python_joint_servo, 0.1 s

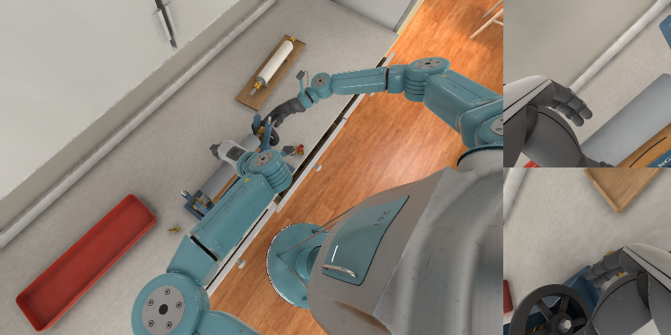R joints 47 52 -74 72 145 -39 40, 498 -205 84, 1 100 -1, 58 -1 -82, 88, tips 15 -5 125, 21 99 126, 5 98 125. L joints 85 17 -97 108 35 -86 95, 482 10 185, 14 0 -99, -99 1 -14, 62, tips 15 -8 125, 21 -85 125, 4 -86 125. Torso joints 427. Base. Camera 289 176 801, 21 -29 -93, -79 -61 1
right.servo_j([0.828, 0.910, -1.292, 1.265, 2.536, -0.677, 0.703])
right.gripper.move(0.088)
right.move_thumb(0.015, -0.005, 0.125)
right.move_index(0.021, 0.099, 0.126)
right.move_middle(0.005, 0.098, 0.125)
left.servo_j([1.490, 0.301, -1.693, 1.883, 0.616, -1.505, 1.662])
left.gripper.move(0.062)
left.move_thumb(0.015, -0.008, 0.125)
left.move_index(0.021, -0.085, 0.125)
left.move_middle(0.004, -0.086, 0.125)
torso.move(0.427)
base.move(0.000, 0.000, 0.000)

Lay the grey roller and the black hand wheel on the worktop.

right.move_middle(0.004, 0.098, 0.126)
left.gripper.move(0.063)
